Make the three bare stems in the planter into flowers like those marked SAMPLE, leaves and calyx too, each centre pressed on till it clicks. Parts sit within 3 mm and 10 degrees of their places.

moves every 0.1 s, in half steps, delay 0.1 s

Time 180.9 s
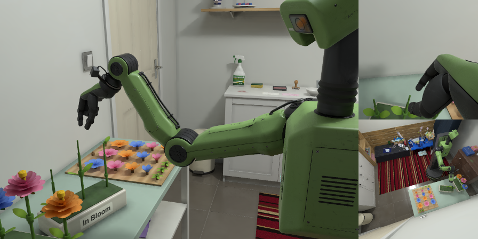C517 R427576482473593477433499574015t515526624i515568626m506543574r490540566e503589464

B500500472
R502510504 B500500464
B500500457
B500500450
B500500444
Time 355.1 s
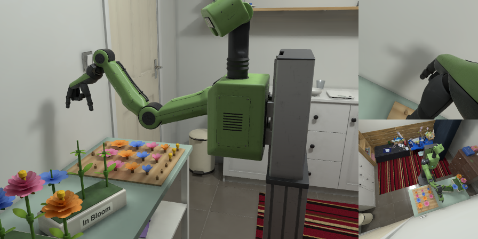C517 R398584558495599490405498530064t515493624i515600625m506544574r490540566e475589545

hold
hold
hold
hold
R504508500t500496499i500503499
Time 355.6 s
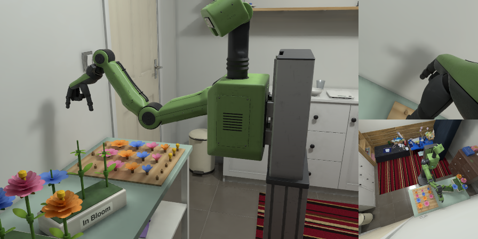C517 R398584558495599490405498530064t515493624i515600625m506544574r490540566e475589545

R505516507502502500500
R505528524502506500500
R503538538502510500500
R503550554502512498500
R506560568501514496500
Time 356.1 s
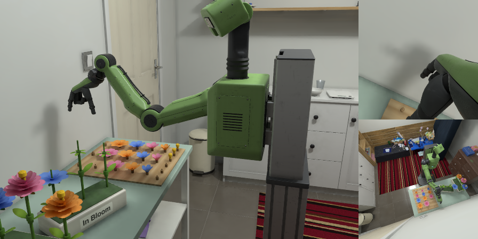C517 R398590564495599491406498534069t515490624i515603624m506544574r490540566e477592548

R509564575503516496500
R514568581504516498500
R519568584504516498500
R525568586504516498500
R529566585506516497500
